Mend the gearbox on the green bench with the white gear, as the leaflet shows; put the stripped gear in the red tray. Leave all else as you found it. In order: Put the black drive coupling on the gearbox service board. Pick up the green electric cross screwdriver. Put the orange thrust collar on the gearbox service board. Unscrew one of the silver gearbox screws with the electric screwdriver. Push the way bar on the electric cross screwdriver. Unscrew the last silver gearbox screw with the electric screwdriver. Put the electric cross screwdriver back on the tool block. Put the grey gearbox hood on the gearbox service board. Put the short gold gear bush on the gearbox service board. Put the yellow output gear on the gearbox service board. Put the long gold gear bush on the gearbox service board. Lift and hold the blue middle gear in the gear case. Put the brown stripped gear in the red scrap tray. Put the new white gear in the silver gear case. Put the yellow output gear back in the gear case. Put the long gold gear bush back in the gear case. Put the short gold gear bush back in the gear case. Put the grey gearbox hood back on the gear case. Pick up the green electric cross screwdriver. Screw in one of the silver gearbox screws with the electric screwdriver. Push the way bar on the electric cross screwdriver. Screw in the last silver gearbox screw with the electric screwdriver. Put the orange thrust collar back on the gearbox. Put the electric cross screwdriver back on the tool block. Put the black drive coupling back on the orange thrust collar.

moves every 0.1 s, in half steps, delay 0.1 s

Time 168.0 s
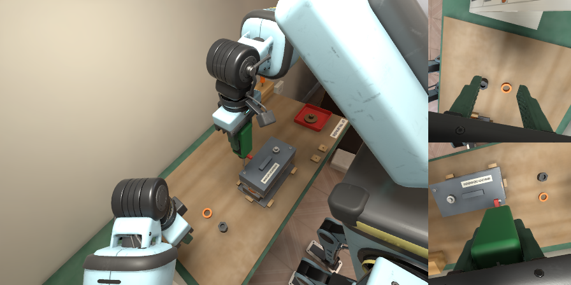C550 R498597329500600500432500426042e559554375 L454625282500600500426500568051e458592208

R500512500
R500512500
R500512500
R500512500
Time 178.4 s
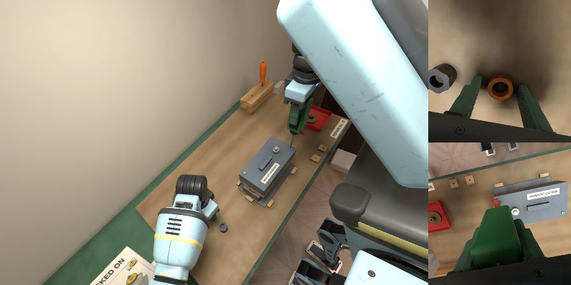C550 R539601348500600501433500425042e592558403 L463670307500600500426500568051e457612230

L499500501500500500460
L499500501500500500460
L499502501500500500460
L499502501500500500490
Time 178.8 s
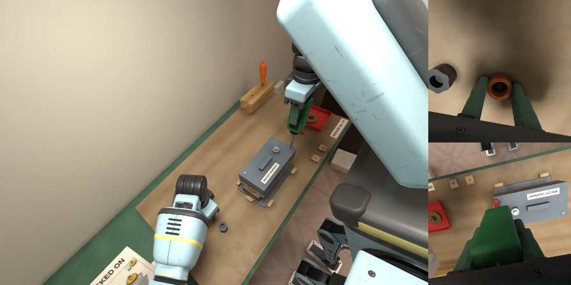C550 R539601348500600501433500426042e592558403 L463670307500600500426500568033e457612230

R499518501 L500502500500500500490
R499516501499500499500 L500502500500500500490
R499512501499498499500
R500508500500494500500 L499502501
R500500500500490500500 L499498501
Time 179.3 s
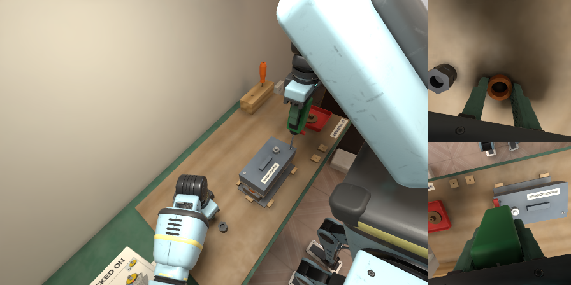C550 R539601348500600500434500425042e592558403 L463670307500600500426500568032e457612230

R500484500500492500500 L499488501
R500466503 L501472501
R498464513 L507446505
R494474529 L515426508
